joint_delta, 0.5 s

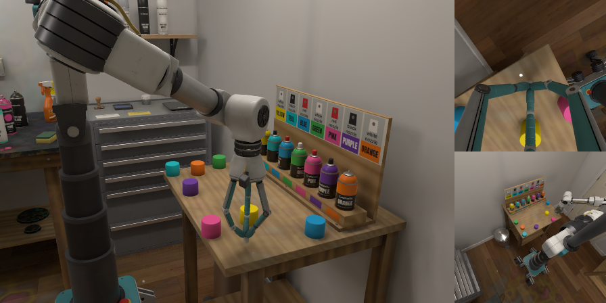R joints 56 91 -87 121 73 -63 -86, 357 -500 897, 0 0 -100, -50 87 0, 1, tips 0 -8 198, 6 4 198, -6 4 198. Torso joints 482. Base. Camera 28 -1172 1364, 36 87 -33, 92 -38 1

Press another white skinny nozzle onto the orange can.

R633358525348581363457507t500512496i483489491m517490492 B500500500
